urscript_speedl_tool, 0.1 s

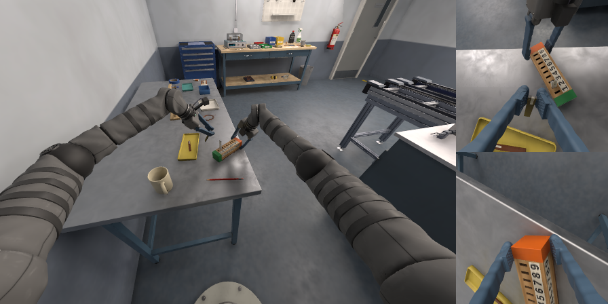R 57 550 682, -31 89 32, 63 45 -64, 58. L -86 435 623, 49 79 36, 17 32 -93, 12. Camera 583, 0 68 73, 100 0 0

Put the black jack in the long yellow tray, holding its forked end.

speedl(in_tool([0.000, 0.000, 0.000, 0.00, 0.00, 0.00]), a=5) # right
rq_move(145) # right
speedl(in_tool([-0.078, 0.016, -0.019, -0.20, -0.26, 0.62]), a=5) # left
rq_move(255) # left
